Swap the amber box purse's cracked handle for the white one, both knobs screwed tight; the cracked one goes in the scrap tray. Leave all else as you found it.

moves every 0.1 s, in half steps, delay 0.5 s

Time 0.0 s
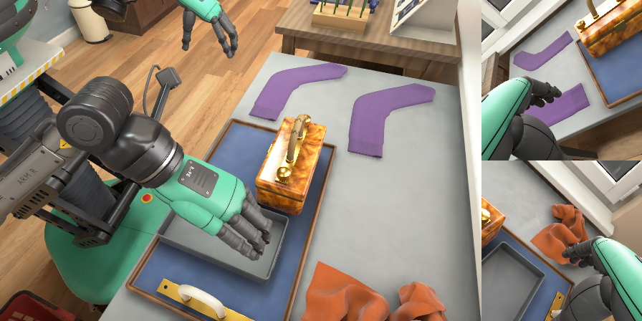C551 R489593297500600499596500472096t515488623i521606624m504606625r487607622l472604602e392584289 L475592411499600500404499528096t515512623i521394624m504394625r487393622l472396602e401585471

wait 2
Ri501500500r500489501l500498501
Ri502500500m501500500r500458494l502476507
Ri502500500m502500500r502437467l506446496
Rm502500500r503451448l507440468
Rl505463455
Rl501490465
Rl500500486
Rr500500495l500501495
Rl501501497
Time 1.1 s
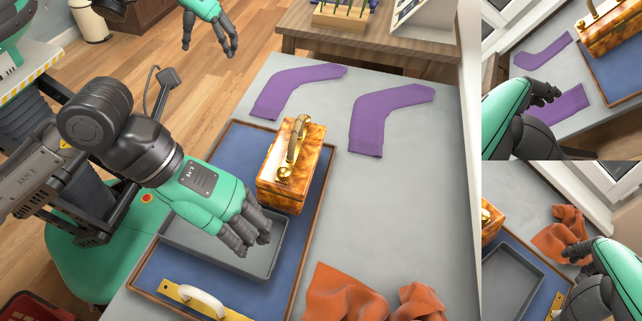C551 R489593297500600499596500472096t515488623i523605624m505606625r489549601l476561605e392584289 L475592411499600500404499529096t515512623i521394624m504394625r487393622l472396602e401585471

Rl501500498 Li501500500r500511501l500502501
Rl500500499 Li502500500m501500500r500542494l502524507
Li502500500m502500500r502563467l506554496
Lr503550448l507560468
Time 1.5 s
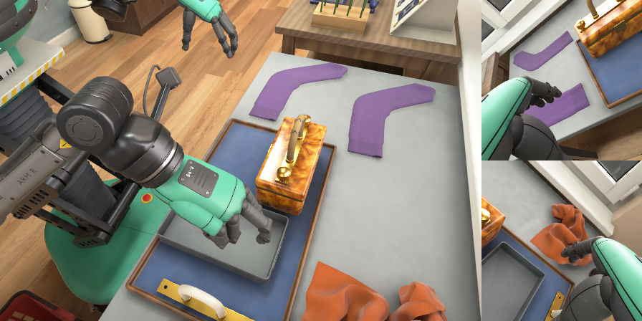C551 R489593297500600499596500472096t515488623i523606624m506606625r490540570l478538562e392584289 L475592411499600500404499529096t515512623i521394624m504394625r487393622l472396602e401585471

Ll505537455
Ll501510466
Ll500500486
Ri500498501 Li500502501r500499495l500499494
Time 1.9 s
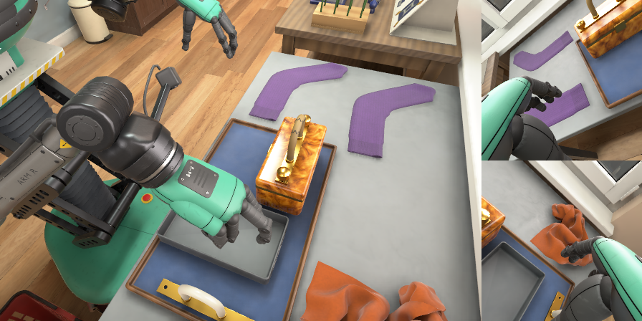C551 R489593297500600499596500472096t515488623i523606624m506606625r490540566l479539560e392584289 L475592411499600500404499529096t515512623i523395624m505394625r487424620l473412608e401585471

R505498507500498500500t500506501i500491501m500494500 L512498488500502500500t500494501i500509501m500506500
R515494520500496500500t500511501i500486501m500488500 L534496470500508500500t500489501i500514501m500512500
R528492534500494500500t500512501i501488500m500488500 L559494450500512500500t500488501i501512500m500512500
R538490545500492500500t500513500i501490500m500488500 L575492437500516500500t500487500i501510500m500512500
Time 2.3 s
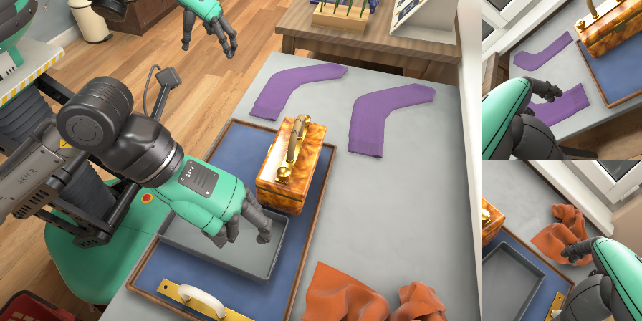C551 R489593297500600499596500472096t515488623i523606624m506606625r490540566l479539560e392584289 L475592411499600500404499528096t515512623i523394624m506394625r490461571l478462564e401585471

R542490550500492500500t500512500i500489500m500488500 L582490430500518498500t500488500i500511500m500512500
R543488554500490500500t500513500i500489500m500488500 L582488428500518498500t500487500i500511500m500512500
R543486556500490500500t500513500i500489500m500488500 L582490428498518498500t500487500i500511500m500512500
R543486556502490498500t500505500i500498500m500497500e540472512 L583490426498518498500t500495500i500502500m500503500
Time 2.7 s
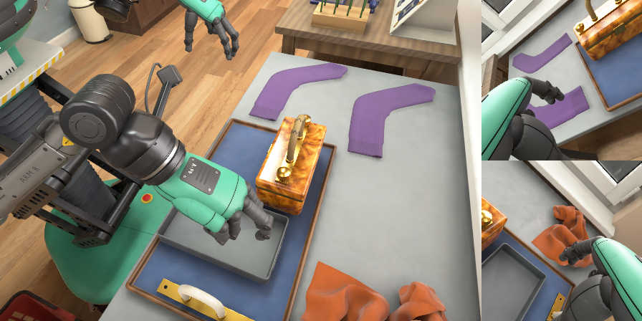C551 R491592299500600499596500474084t515496624i523593626m506597625r490540566l479539560e395583290 L479592407499600500405499532084t515504624i523407626m506403625r490460566l479461560e409585468

R541486554502490498500t501522496i499489498m500490497r500501498l500500498e538464498 L583490426498518498500t501478496i499511498m500510497r500500498l500500498
R538488549500490498500t500501500i500497500m500496500r500501500l501500500e536460494 L583490426500518498500t500499500i500503500m500504500r499500500l501500500
R536488545500492500500t500504500i500496500m500496500e534462499 L580490428500518498500t500496500i500504500m500504500r499500500
R531490540502492500500t500493501i500503500m500501501r500500501l500500501e530464499 L576490431498518498500t499507501i500497500m500499501r500500501l500500501
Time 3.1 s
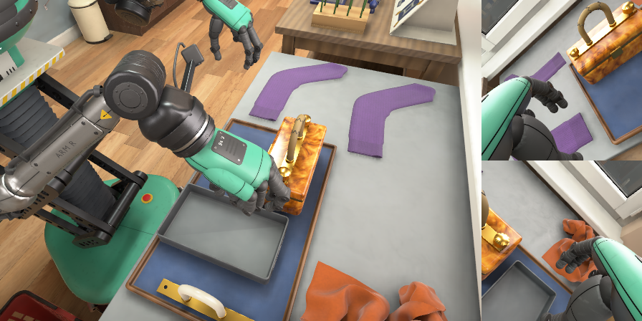C551 R499590309499600499598501480055t515512624i524580626m506582625r490540566l479539560e404579296 L495590393499600501410499543054t515488624i524420626m506418625r490460566l479461560e427583457

R528492534502494500500i500502500e527472504 L569492438498516498500i500498500
R525492530502494498500e522478511 L560492446497514496500
R521492527500496498500 L548494456499510496500
R516492524500496498500 L539494465498508498500
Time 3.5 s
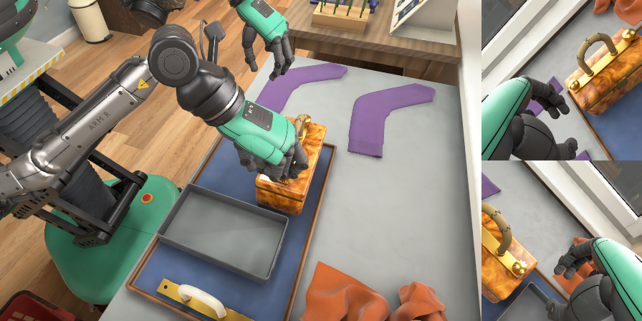C551 R508588320500600499599500486034t515524623i523572625m506574625r490541565l479539559e411572296 L511589379499600501416498554034t515476623i523428625m506426624r490460566l479461559e441578444

R510496515 L524496476498506498500
R505498507
L502498498500500498500
hold
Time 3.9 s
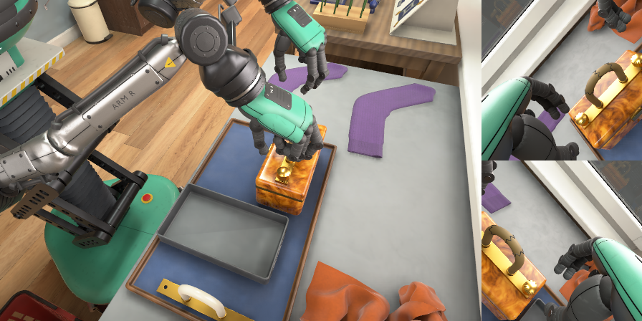C551 R514586327500600500600500491040t515519624i524574625m506575625r490541566l479539560e416567298 L526587366499600501422499563040t515481624i524426625m506426625r490460566l478461560e449571432

hold
R500514498500512500500 L501518504500512500500
R500532498500524500500 L501536506500524500500
R498550500500534500500 L501554506500534500500
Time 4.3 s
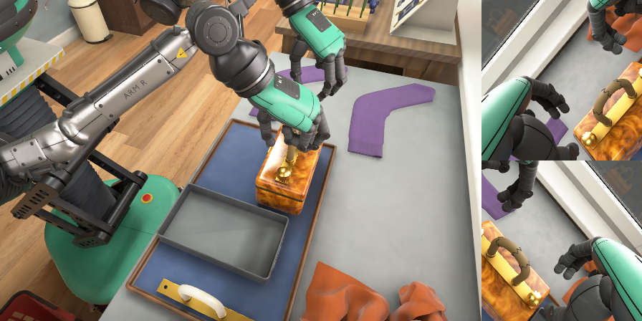C551 R515586329500600500600500492040t515519624i524574625m506575625r490541566l478539560e417566299 L529587363500600500424500565040t515481624i524425625m506426625r490460566l478461560e451569429

R498556500500540500500 L500556502500538500500
R498556500500558500500 L500558500500548500500
R498554500500574500500 L500552498500558500500
R500544502500574500500e521490553 L500544498500552500500
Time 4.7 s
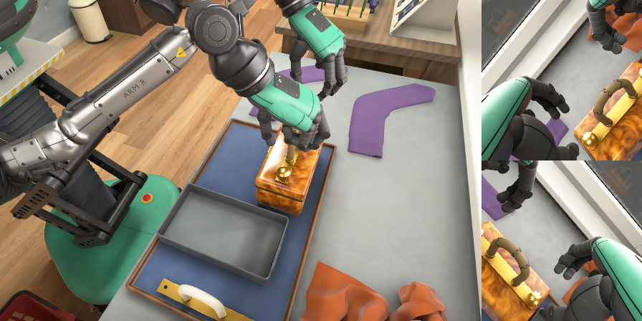C551 R515589329500600500599500484040t515519624i524574625m506575625r490541566l478539560e417567300 L529590364500600500429500570040t515481624i524425625m506425625r490460566l478461560e451569430

R500536502498562500500t500502500i500498500m500498500e524476539 L500536500498538500500t500498500i500502500m500502500
R500524500498544500500t500504500m500499500e522474521 L500526500500522500500t501496500m500501500
R498516498498526500500t501513498i500494499m500494499r500500497l500500498e514482512 L500514500500512498500t501487498i500506499m500505499r500500497l501500498
R498506498500514500500t500503500i500496500m500496500r500499500l501500500e509488505 L498506500500508498500t500497500i500504500m500504500r500499500l501500500
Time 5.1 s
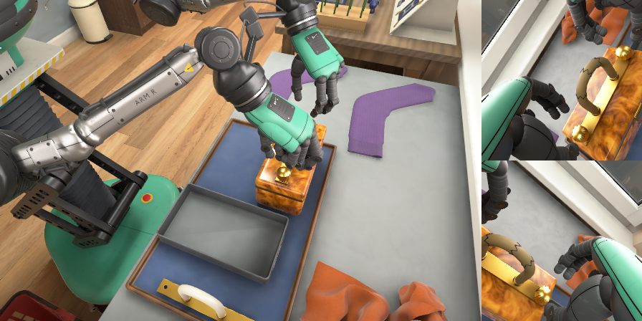C551 R515598329500600501589500455040t515519624i524574625m506575625r490541566l478539560e417570307 L529600364500600500450500587040t515481624i524425625m506425625r490460566l478461560e451568429

R500500500500508500500t499505501i500492501m500492501r500500501 L498502500500506500500t500495501i500508501m500508501r500500501
Rt499500500i500499500m500500501r500500501l500500501 L500500500t500500501i500500501m501500500r500500501l500500501
Rt501516496i499493498m500493498r500500498l500501498 Lt501484496i499508498m500507498r500500498l500500498
Rt500502500i500495500m500496500r499500500l500501500 Lt503472489i498513495m500512495r500500497
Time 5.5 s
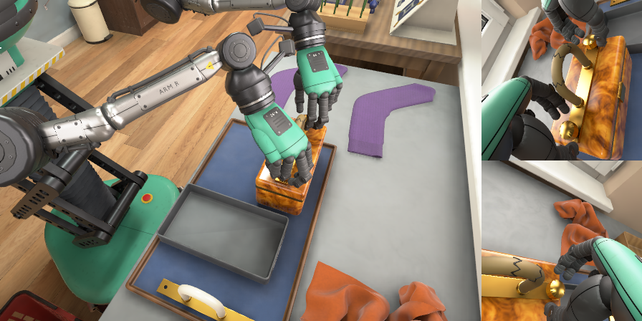C551 R515606329500600500564500423033t516524624i524572625m506572625r490541565l478539559e421566313 L529607364500600500473500596033t515476624i524428625m506428625r490460566l479461559e453566427

Rt500495501i500500501r500500501l500500501 Lt503468486i498515494m499514494r500500497l501500497
Rt501506498i500497499m500495498r500501500l500499500 Lt503470487i499514495m499514494r500500497l501500497
R500500500500476500500t502521493i499491496m500490495r500500497l500500498 L500496498500486500500r500500497
R500500500500434500500t503532487i498486495m500486493l501500497e476520437 L500496498500460500500m500514495r500500497l500500498
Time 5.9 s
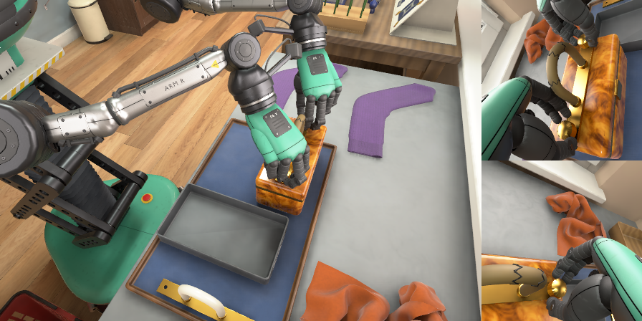C551 R515606329500600500562500421021t515530623i523566625m506567625r490540565l479539559e421565313 L529607364500600500476500597023t515471624i523434625m506433624r490460565l479461559e453565426

R500498498502398500500t502522492i498491497m500489495r500500497 L500498498500432498500r500500497l500500498
R500498498502382500500t501519493i498492498r500500497l501501498 L498498498500410498500l500500498
R500498498502382500500t501522491i498490497m499487495l501501498 L498498500500396500500r500499497l500499498
R500498500500388500500t501526489i499488496m499486494r500500497l500500498 L500498500500386500500
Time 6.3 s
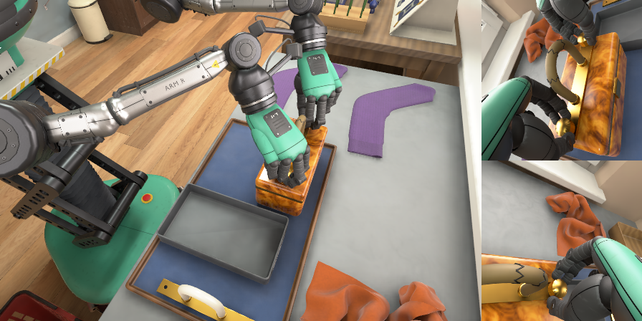C551 R515606329500600500565500424017t516532623i524563624m506565625r490541565l479539558e421566312 L529608364499600500473500596016t515467623i524437624m505436624r490460561l479461555e453566427

R500498498502400498500t501527488i499487495m500485493l500500498 L500498500500382500500
R502498498502416498500t502529487i498485495m500483493r500501497l500500498 L500498500500382500500t505472488m500515494r499499499l500499499e501500455
R502498498502442498500t500515495i498493498m500491497r500500499l500500499 L500498500500406500500t503485495i498507498m500508497r500499500e515482465
R502498500502468500500t499500500i499501500m499500500r500500501l500500501 L500498500502446498500t500500499i500500501m500501500r500500501l500500501
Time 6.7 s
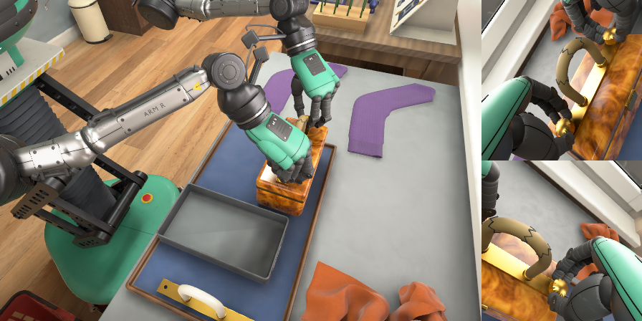C551 R515606329499600500599501488016t517533623i523563625m506565625r490540561l479540555e414568296 L529608364500600500426500567016t514467623i524437624m506435624r490460558l479460553e447575430

R500498500502502500500t500499500i500501500m499501500 L500498502502506500500t500501500i500499500m499499500r500501501l500501501
R500498502500536500500t500499500i500502500m500502500 L500498502502564502500t500501500i500499500m500498500r500501500
R498500502500568500500t500499500i500502500m500502500r500500501 L500498502502604502500t500501500i500498499m500498500
R500500502500590500500t500498500i500503500m500502500 L500498502500618500500t499501500i500497500m500497500
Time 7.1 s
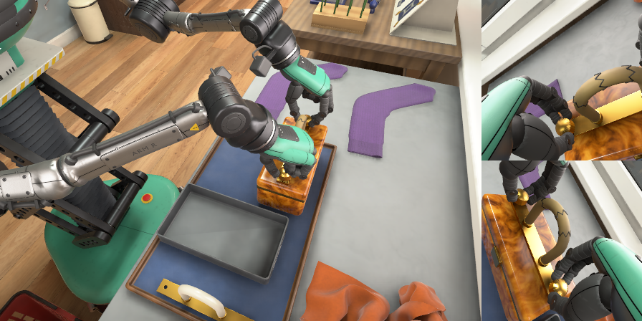C551 R515606328500600499589500545016t517533623i524562625m506564625r490541558l479540553e415565292 L529607364500600499400500498016t515467623i524437624m506435624r490459557l478459552e445576424

R500500502500604500500t499494500i500506500m500505500r500500502l500500502 L500498502500618498500t499507500i500495500m500495500r500500502l501500502
R500498502500614500500t499493501m501505500r500500503e523502555 L502498502498614500500t500507501i500496501m500497501r500499505
R500498500500618500500t499497501i500501501m501499500r500500504 L502498500498602500500t500503501i500500501m500502501
R500498500498618500500r500500502l500500502 L502496500498586500500m500503500r500500504l500500502
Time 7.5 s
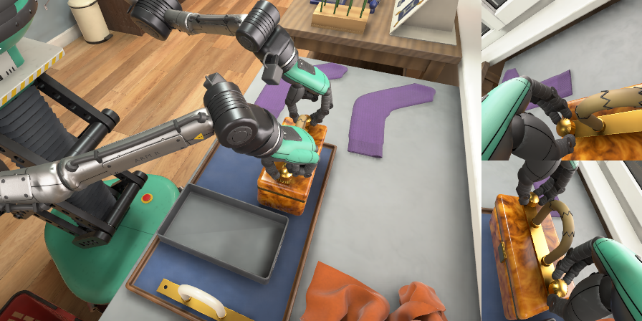C551 R515606329500600500596500527021t516530624i523565625m505567625r490540560l478540554e414567292 L529607364499600501404499528021t515470623i524435624m506433625r490460557l478460553e446575429

R498500502498592500500t499505500i500496500m500495500r500500503l501499503e542468572 L498498500498560500500t501495500i499504500m500504500r500501505l500501505
R498498502496552501500t500506500i500494500m500495500 L498498500498532500500t501495500i499505500m501505500
R499498496498520502500t500505500i500494500m501500500 L498500500498512500500t500495500i500505500
Rt500502499i500498499m500499499 Lt500499500i500501500m500501500
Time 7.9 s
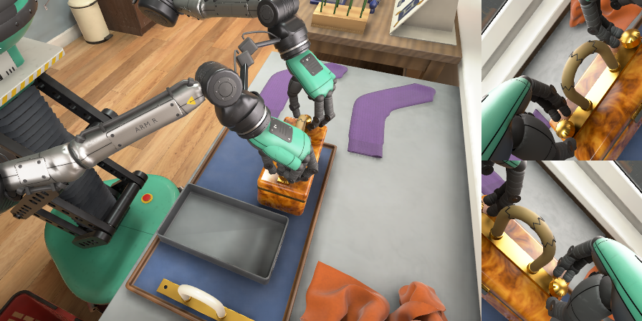C551 R515606328500600501589500454032t516524624i524570625m506572625r490540563l478540556e417568302 L529607364500600501450499586031t514476624i524431625m506429625r490459562l479460555e451568432

R498498500t501511496i499495498m500494498r500500498l500500499 Lt501492498i500503499m500503499r500500499
Rt502521492i498490496m499489496r500500497l500500497 Lt502481494i499507497m499508496r500500497l500500498
Rt501513496i499493498m500494498 Lt503471488i498513495m499513493l501500497
Rt501514496i499492498m500493498r500500497l501501497 Lt502478492i499509497m499510496r500500497
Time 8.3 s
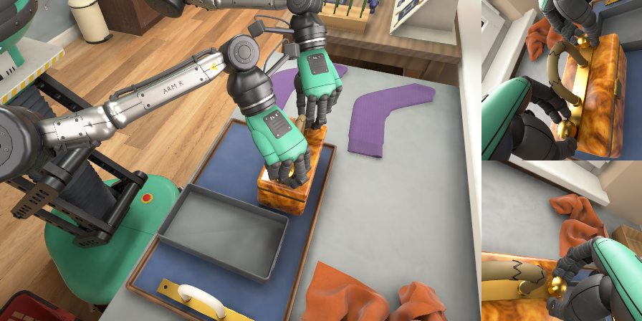C551 R516606328500600500561500421021t515530624i524565626m506567625r491540566l479539559e422564312 L529607364500600500476500597021t515472624i523436625m507435625r490460566l479461559e454564429

Rt502517494i499490497m500492497r499500497 Lt502478492i499509497m500510496r500500497l501499497
Rt502519493m500491496l501501498 Lt503475490i498511496m500511495
R498494502t502521493i498488497m499489496r500500497l500500498 Lt503472488i498513495m500513494r500500497l500500498
Rl500500498 Lt503471487r500500497l500500498
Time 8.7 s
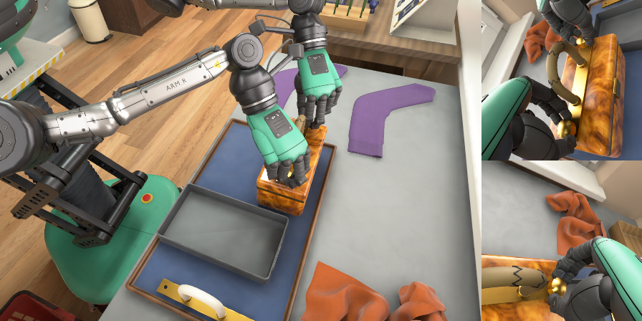C551 R515606328500600500561501421017t515533623i523565625m506565624r491540563l479539557e422563312 L529607364500600500476500597017t515469624i523438624m506437624r491460564l479461558e454564429

Rt503522492i498487496m500488496r500501497l500500498 Lt503471488l500500498
R500496500t503524490i498486495m500487494l500501498 Lt503472488r499499498l500499498
Lt503474489i498512496m499512495r499499498
R500496500500492498500t503522492i498487496m500488495r500501499l500501499 L500498500500496500500t502477491i498510497m499510496l500499499
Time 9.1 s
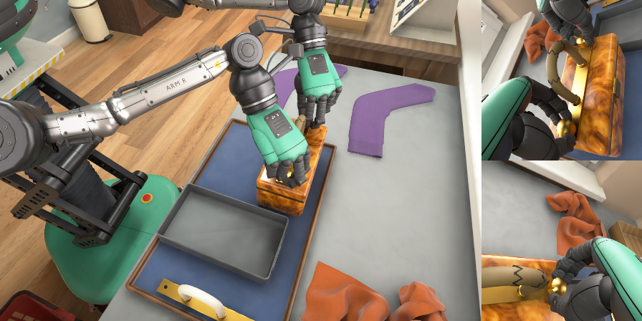C551 R515606328500600500561501421016t515533623i524564625m506565624r490540560l479540554e422563312 L529607364500600500476500597016t515469623i523438624m506437624r491460561l479460555e454564429

R500496502500454498500t502520492i498488496m500489496r500501499e484510452 L500498500500474500500t502479492i498509497r500499499l500499499
R498496502500412500500t502520493i498489496m500490496 L498498500500446500500t502480493m500509496
R498496500500386500500t502518493r499501499 L496498499502418500500t502481493i499508497r500499499
R498496500500382500500t502517494i499490497m500491496 L498498498502400500500r500499499
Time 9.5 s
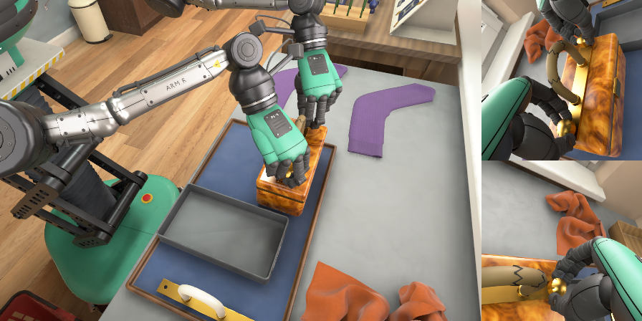C551 R515606328500600500561501421016t515533624i524564625m506564625r490541557l479541551e422563312 L529607364500600500476500597016t515469623i523438624m506437624r490459558l479459552e454564429

R498496500502386500500r500501499 L498498498500388498500t502482494m500508497
R498496500502394500500 L498498500498384498500r500498499
R500496498502408498500 L498498500500382498500i499507498
R500496500502426498500t501513496i499493498m500493498 L500498498500390500500t502487496i499505499m500506498r500499500
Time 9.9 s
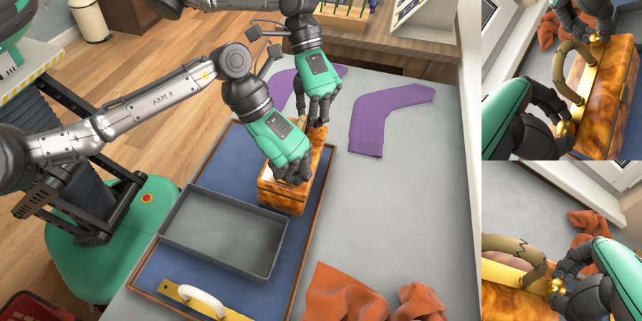C551 R515606329499600500591501459016t515533624i523564625m506564625r490542556l478541551e417566299 L530607364499600500447499585016t514469623i523438624m506437624r490459557l478458551e451569433

R500496500502454498500t500505499i500498499m500498499 L500498498500424500500t501496499i500502499m500502499r500501500
R500496500502484500500t500499500i500501500m500501500 L500498500502470500500t500501500i500500499m500499500
R498498502500522500500i500502500m500502500 L498498502502534500500t501501500i500499500r500501500
R498498502500554500500t500499500i500502500m500502500e493506493 L498498502502586500500t501501500i500498500m500499500
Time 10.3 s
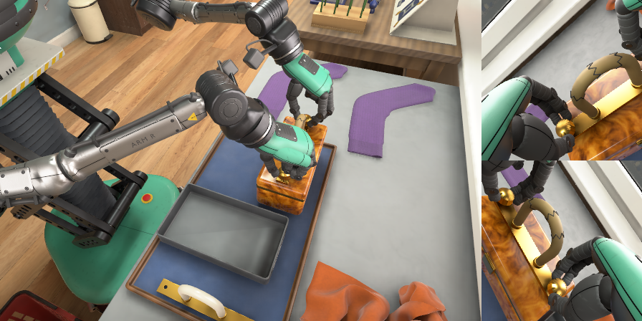C551 R515606329500600499593501537017t515532624i524564625m506564625r490543556l478541551e414564291 L529607364500600500401500514017t514469623i523438624m506436625r490457556l478458551e447574430

R498500500500580500500t500499500i500503500m500502500 L498500502500614500500t500502500i500497501m500498500
R500500500500598502500t500494500i500506500m500506500r500499502l500499501 L500500502500620500500t500506500i500494500m500495500r500500502l500501501
R500502502500610502500t500493500i500504500l501498503 L502498502498616498500m500495500r500501502l500501504
R500500502498616500500t500497500i499500500m500501500r500498506l500498505 L502498502498608498500t501502500i500499500m501500500r500501506l500501503
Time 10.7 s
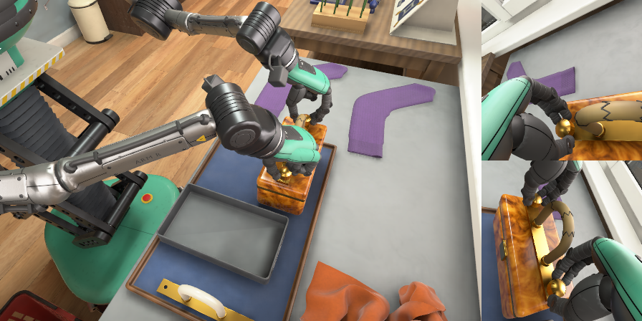C551 R515605329500600500592500540021t515530624i524565625m506566625r490543556l478541551e415563291 L529607364499600500400499508020t514471624i523437624m506434625r490458556l478458551e446574425

R500500500498618500500i500498500m500497500r500499504 L500498502498592500500t501499501i500500501r500501504l501501506
R498500500498610500500t500504500m500498500r500499507l500500506 L500496502498574500500t501498501i500500501r500501507l501501505
R498500498496574501500t500505500i500496500m500496500 L500498500498546500500t501496500i500503500m500504500
R498498498496536501500i500496500m500496500 L500498500498522500500t500495500i500505500m500504500
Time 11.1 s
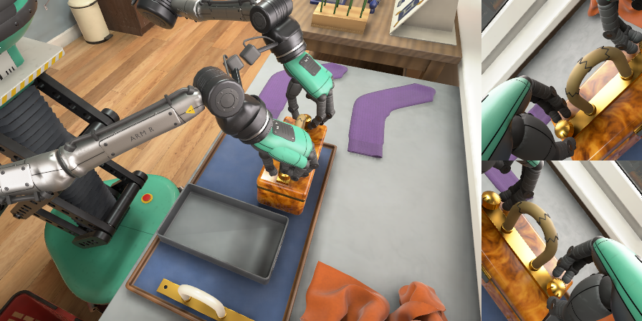C551 R515605329499600501599501483031t515525624i524570625m506571625r490542557l478540552e415566294 L529607364500600501430499571030t514475624i523431624m506430625r490458558l478459553e449571434

R497500496498508500500t500504500i500496500m500496500 L498500500500504500500t500499500i500505500m500505500
R498500498498498500500t500501500i500499500 L500498500500496500500t500499500i500499500m499500500
R498500500498494500500t501506498i499497499m500498499r500500499l501500499 L500500500500494500500t500494498i500501499m500501499r500500499
R500500500500488500500t501514496i499493498m500495498r500500497l501500497 L500500500500490500500t501486496i499504498m500504498r500500497l500500498
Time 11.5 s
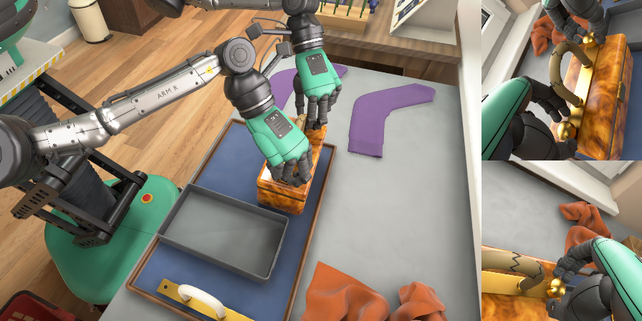C551 R516605329500600501565501424026t515527624i524568625m506568625r490540565l478539559e422564310 L530607364500600500474500597027t515474624i523432625m507432625r491460565l479461559e454564429

R500500500500456502500t502519493i499490497m500492496e484510454 L500498500500474500500t502479494i499509498m500508497
R500500500500418502500i499490497r500500497l501500497 L498498498500450500500t502481494i499507498r500500497l501500497
R498500500500392500500t502518494i498489497m500491497r500500497l500500498 L498498498500424500500t502481494i499507498m499509497r500500497
R498498500502384500500r500500497l500500498 L498498498500404500500i499507498m499510496l501500498
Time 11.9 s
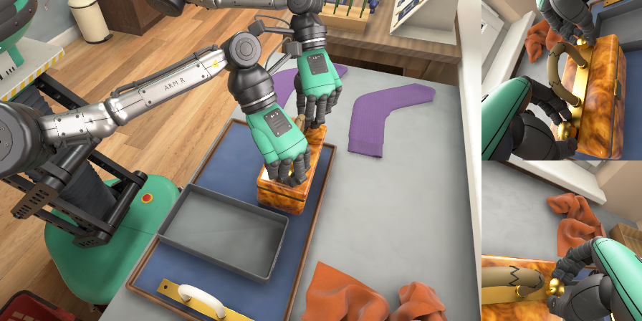C551 R515605329500600500563500423019t515531624i524565625m506565625r490540565l479539559e422563311 L529607364500600500474500596021t515472624i523436625m506436624r491460565l479461559e454564429

R498498500502386500500r500500497l500500498 L500498498500392500500t503481494r499500497l500500498
R498500500502394500500i499489497r500500497l500501498 L500498498500384500500l500500498
R500500500502410500500 L500498498500382500500i499507498r500500497l500500498
R500498500502428500500t501514496i499492498m500494498l500500499 L498498498500390498500t503486496i499506499m500508498
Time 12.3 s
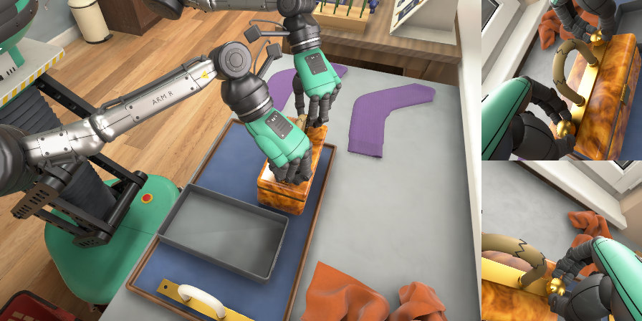C551 R515605328499600499591500459017t515532623i524565625m506564624r490540562l479539556e417566299 L529607364500600500446500584017t514469624i523438624m506436625r491460562l479461556e451569434

R500498500502454500500t500505499i499498500m500498500r500500501l500499500e508484497 L498498498502426498500t501495499i500502499m500503499r500500501l501500500
R500500500502482500500t500499500i499501500m500501500l500499501 L498498498502472500500t500501500i500500499m500500499l500500501
R500500500500520500500i500502500m500502500 L500500500502536500500t500501500i500499500m500499500
R498500502500554500500t500499500i500502500m500502500 L500500500502586500500t500502500i500498500m500499500l500500501e506492560
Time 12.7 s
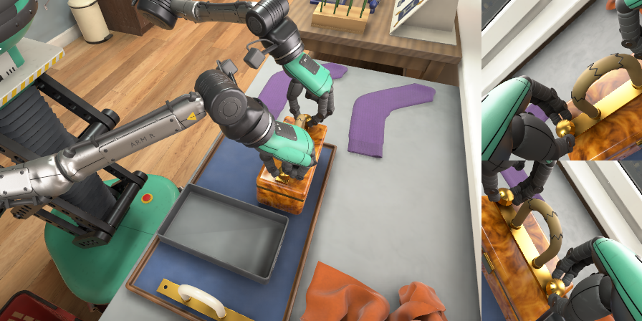C551 R515605328500600499595501530017t515532624i524564625m506563624r491540558l479540553e414564290 L529607364499600500403499524017t514469624i523438624m506436624r490460559l479460554e447574430

R498500502500582500500t500499500i500503500m500503500 L498500502502614500500t500502500i500497500m500498500
R500500502500598500500t500495500i500505500m500505500r500500501l501500501 L500498502500618500500t500506500i500495500m500495500r500500501l501500501
R500500502498610500500t500494500i500504500m500505500r500500502l500500503 L500498502498616500500t501506500i500495501r500500502l500500502
R502498500498616500500t500498500i500499500m500501500 L502496502498608500500t501501500i500498501m501500500l500500503
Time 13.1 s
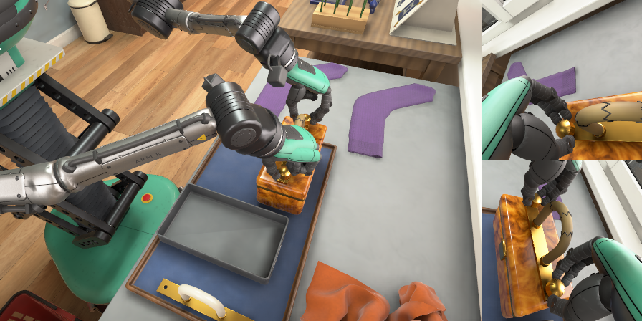C551 R515605328500600500592500540021t515529624i523566625m506565625r491540559l478539554e415562290 L529607364500600500400500509020t514471624i523437625m506434625r490461560l479460554e447574425

R500498500498618500500i500498500r500500502l500500504 L502496502498592500500r500500502l500500503
R500498500498610500500t500503500i500498500r499500505e543476590 L500498500498574500500t500497500i500502500r500499504l500500503
R498498500498576500500t500504500i500495500m500496500 L498498500498546500500t500496500i500505500m500504500
R500496498496536501500 L500498500498522500500t500501500
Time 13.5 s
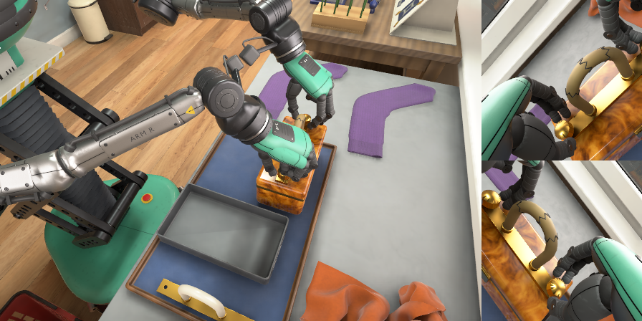C551 R515605329499600501596501474031t515525624i523571625m506570625r491540561l478539556e415566294 L529607364500600501436499577031t514477624i523431625m506430625r490461561l479460556e450570435

R500498498498508500500t500503501i500495500m500496501 L500498500500504500500t500501500i500504500m500504500
R500498500498496500500t500499500i500499500m500501500 L500500498500498500500t500498500i500501500m499500500
R498500498500494500500t501507498i500496499m500498499r500500499 L498500500500494500500t501489498i500503499m500502499r500500499l501500499
R498500500500488500500t502514496i499493498m500495498r500500497l501500497 L500500500500490500500t501481496i499506498m500506498r500500497l501500497
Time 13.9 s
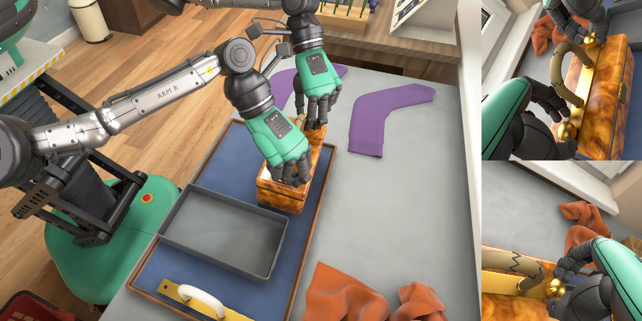C551 R515605329500600501562501422024t515528624i523566626m506567625r490540566l478539559e422563309 L529607364500600500475500597025t515474624i523435625m507434625r490460565l478461559e454563431

R500500500500456500500t501508498i499496499m500497499 L500498500500472500500t502478493i499508497m500508497
R500500500500418500500t501507498i499495498r500500497 L500498498500452500500t502481494i499508497r500500497l501500497
R500500498500392500500t501508498i499494498m500497499r500500497l501501498 L498498498500424500500t503481494i499509498m499509497r500500497l500500498
R498498500502384500500t501511497i499493498m500496499l501501498e465502419 L500498498500404500500i499509497l500500498
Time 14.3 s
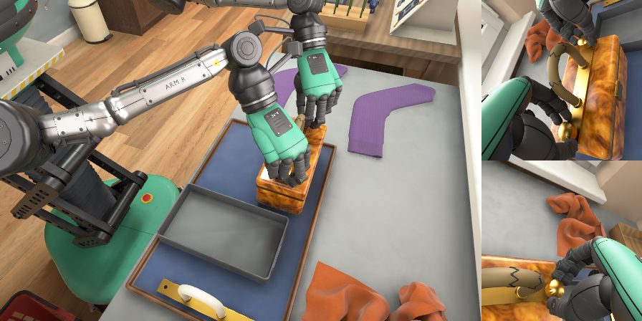C551 R515605329500600500563500422021t515529624i524564626m506565625r490540566l478539559e423562310 L529607364500600500474500597022t515474624i523438625m506436625r490460565l479460559e455563430

R498498500502386500500t500513496i499492498m500495498r500500497l500500498 L500500498500390500500t503481494m500510496r500500497l500500498
R500498500502392498500t500515495i499490497m500494498r500501497l500500498 L500500500500384500500t503480494m500511496l500499498
R500498500502408498500t501516494m500493497l500500498 L498500500500382500500r500499497l500499498
R500498500502428498500t501512496i499492498m500495498 L498500500500390500500t503485495i499507498m499508497r500499499
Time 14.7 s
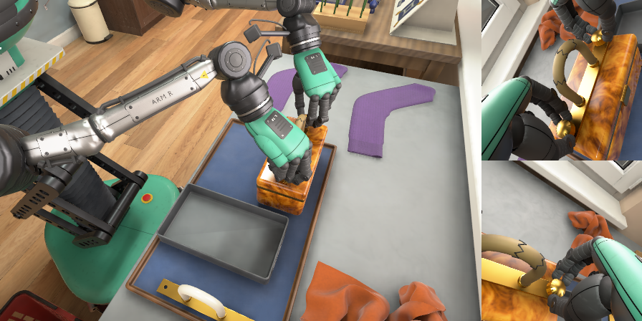C551 R515605328499600499595501469018t516531624i523564625m506564624r490540561l479540555e417566299 L529607364500600500439500579017t514470624i523440625m506436625r491460561l479460555e452567435

R500498500502456500500t500504499i499498499m500498499r500499501l500500501 L498498500502426500500t501495499i499502500m500503499r500500501l500501500
Rt500499500i500501500m500501500 L498498500502472500500t500501500i500499500m501500500l500501501
R500498502500520500500t500499500i500502500m500502500 L500500500502536500500t500502500m500499500
R500498502500554500500t500499500i500502500m500503500 L498500500502586500500t500502500i500499500m500499500
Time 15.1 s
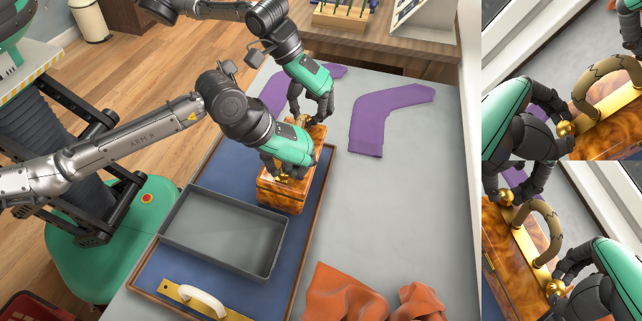C551 R515605328500600499595500531017t515532623i524564625m506563624r490540559l479540553e414563290 L529607364499600499403499523016t514469624i524440624m507436625r491460558l479460553e448573431

R498500502500582500500t500498500i500503500m500503500 L498500502502614500500t500502500i500498500m500498500
R498500502500598500500t500495500i500505500m500505500r500500501l501500501 L500498502500620500500t500505500i500493500m500495500r500500501l500500501
R500500502500610500500t500494500m500504501r500501503l500500502 L502498502498616500500i500492500m500494500r500500502l500500503
R502498500500618500500t500498501i500501500m500500501r500501503l500500503e531498564 L502498502498610500500t501501500i500496500m500499500r500502503
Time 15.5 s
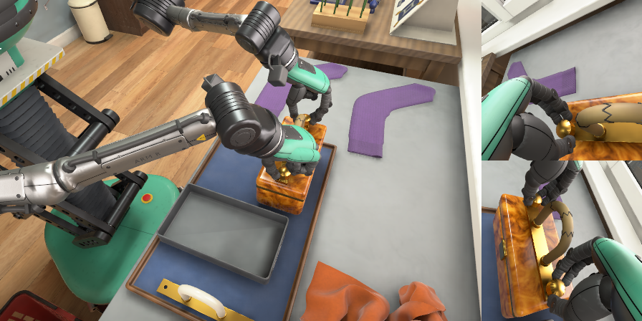C551 R515605328500600500590500545020t516529624i524565625m506565624r490539560l478540554e415562290 L529607364500600500400500500020t514472624i524438625m507435625r491460559l478460553e448573427

R500500500500618500500i500498500m500499501r500501503 L502496502498594500500r500501503l500500503
R500498500498610500500t500502500r500500504l501499504 L500496500498574500500t501497500r499500505l501501504
R498498500496574501500t500506500i500495500m500495500l501499503 L500496498498546500500t500495500i500503500m500505500
R498498500496536501500 L500498500498522500500
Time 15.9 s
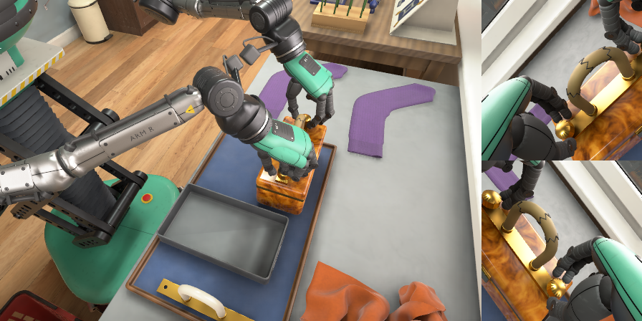C551 R515605329500600500599500483030t515525624i524570625m506570624r490540561l478540555e415566294 L529607364500600501429499571030t514476624i524432625m507430625r491460560l478460555e450570435

Ri500495500m500495500 Lt500501500i500503500m500505500
Rt500502499i500499499m500499499 L498500498i500503501
Rt501509497i499496499m500496498r500500498l500500498 Li500503500
Rt502517495i499493498m500493497r500500497 Lt500494499i499500500m500502499
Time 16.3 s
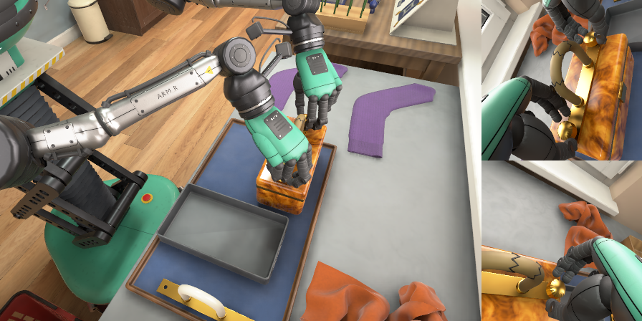C551 R515605329500600501565501424026t515526624i524567625m506568625r490540566l479539559e422563309 L529607364500600501474499597027t515474624i524432625m507432625r490461565l479461559e455563430

Rt502520494i499491498m500492497r500500497l501500497 Lt501488498i499502499m499504499r500499498l500500498
Rt502520494i499490497m500491497r500500497 Lm499504498r500500497l501500497
Ri498489497r500500497l501501497 Lm500505498
R502500498r500500497 Li500502499m500506498r500500497l501499497
